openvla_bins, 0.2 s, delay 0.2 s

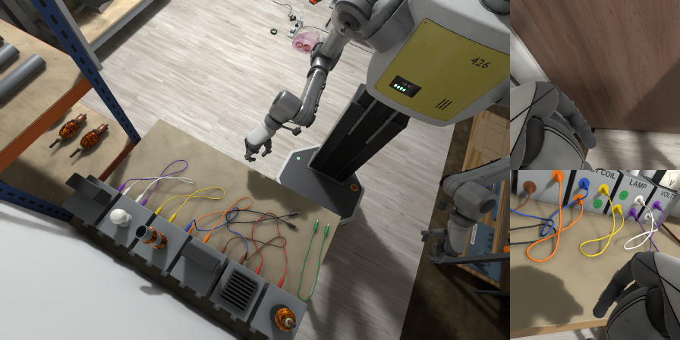R 14 -46 973, 1 56 83, -89 38 -24, 13, tips 16 30 122, 18 72 124, 7 47 80, -11 44 71. L 589 265 890, -29 39 87, -11 -92 38, 13, tips 16 -30 122, 18 -71 124, 7 -47 80, -11 -43 71. Base. Camera 1720, 8 -39 -92

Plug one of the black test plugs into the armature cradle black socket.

128 128 128 128 128 128 34 128 128 128 128 128 128 128 128 128 128 128 128 128 128 128 128 128 128 33 128 128 128 128 128 128 128 128 128 128 128 128 128 144 128
